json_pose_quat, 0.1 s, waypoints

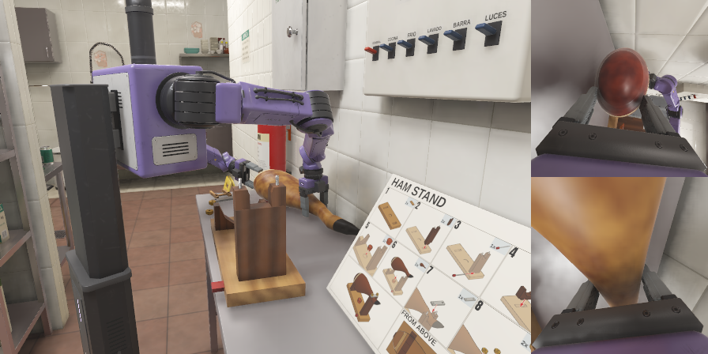R 587 -100 37, 5 -4 -100, 99 -16 6, 70. L 585 230 86, 18 -96 -22, -10 -24 97, 76. Base. Camera -275 -922 469, 60 76 -25, 79 -62 -1
{"right": {"position": [0.587, -0.100, 0.037], "rotation": [0.031, 0.761, 0.648, 0.006], "gripper": 0.070}, "left": {"position": [0.585, 0.230, 0.086], "rotation": [0.615, 0.782, 0.018, 0.100], "gripper": 0.076}, "base": [0.000, 0.000, 0.000]}

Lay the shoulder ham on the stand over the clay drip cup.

{"right": {"position": [0.562, -0.069, 0.115], "rotation": [0.110, 0.735, 0.662, 0.100], "gripper": 0.061}, "left": {"position": [0.534, 0.239, 0.152], "rotation": [0.616, 0.768, -0.110, 0.135], "gripper": 0.071}}
